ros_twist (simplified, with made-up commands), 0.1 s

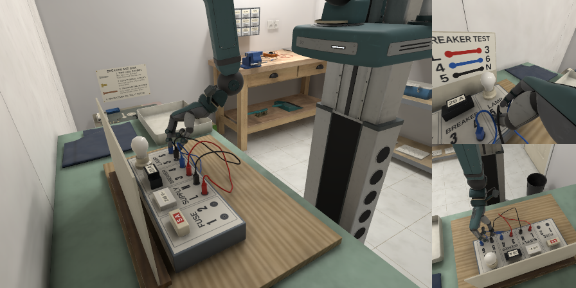R 546 -63 117, 49 40 -78, 62 -79 -2, 8, tips 15 31 125, 15 65 125, 6 44 74. Camera 697 591 461, -34 -81 -47, -91 41 -5

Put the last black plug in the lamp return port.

twist: {linear: {x: 0.000, y: 0.000, z: -0.007}, angular: {x: 0.00, y: 0.00, z: 0.00}}
gripper: {position: 0.000}
thumb: {thumb_x: 0.000, thumb_y: 0.000, thumb_z: 0.000}
index: {index_x: 0.000, index_y: 0.000, index_z: 0.000}
middle: {middle_x: 0.000, middle_y: 0.000, middle_z: 0.000}
